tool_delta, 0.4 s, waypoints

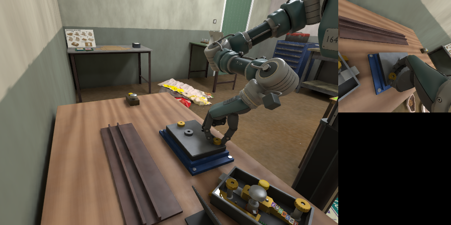R 155 302 442, -1 100 0, -95 -1 32, 17, tips 14 31 124, 23 63 125, 7 62 125, -10 43 56, -22 42 51. Base. Camera 361, 2 45 89, 100 -4 0

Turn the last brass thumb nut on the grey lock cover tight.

R500501498500500499501t500499500i500501500m500501500r500500500l500500500 B500500500
